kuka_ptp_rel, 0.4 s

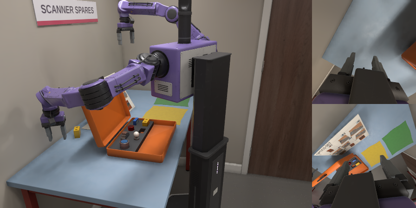R joints 142 -7 21 48 31 -115 58, 588 -87 1292, -1 0 -100, 0 -100 0, 94. L joints 114 105 53 102 -69 -88 -11, 377 550 931, 7 -6 -100, -58 -82 1, 52. Torso joints 832. Base. Camera -613 927 1453, 64 -68 -36, -74 -68 -2

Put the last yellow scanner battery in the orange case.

R: PTP_REL {A1 -2.92, A2 -0.23, A3 -0.24, A4 -3.69, A5 0.53, A6 -1.76, A7 0.41}
L: PTP_REL {A1 -0.03, A2 -1.64, A3 -0.64, A4 -0.87, A5 0.27, A6 0.47, A7 0.44}
SET_base({forward 0.3, left 0.0, turn_left 0.13})
